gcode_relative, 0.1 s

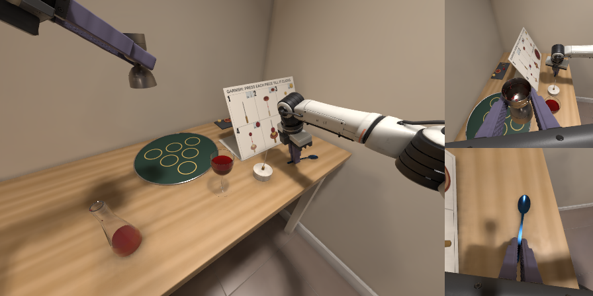R 637 -278 16, 12 -36 -92, -95 -31 0, 7. L 484 178 386, 65 -49 -58, -61 -80 0, 44. Base. Head 3 36. Camera 157 4 419, 80 4 -59, 4 -100 0

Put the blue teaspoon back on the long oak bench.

T1 G91 G1 X0.0 Y0.0 Z0.0 A0.0 B0.0 C0.0 S33.6
T2 G91 G1 X0.0 Y0.0 Z0.0 A0.0 B0.0 C0.0 S33.9
